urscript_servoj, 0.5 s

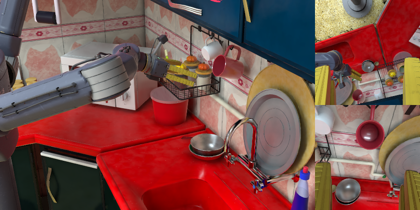R joints 113 20 -105 108 -164 78 72, 719 29 415, 90 23 -38, 25 -97 1, 110. L joints 163 18 -124 67 -92 154 160, 417 160 753, 0 0 -100, -5 100 0, 110. Camera 444 -1375 967, 11 90 -42, 99 -13 -2
servoj([1.9688, 0.3443, -1.8326, 1.8867, -2.8675, 1.3597, 1.2524]) # right
rq_move(1) # right
servoj([2.8394, 0.3142, -2.1636, 1.1726, -1.6108, 2.6888, 2.7852]) # left
rq_move(0) # left

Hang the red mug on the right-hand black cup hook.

halt
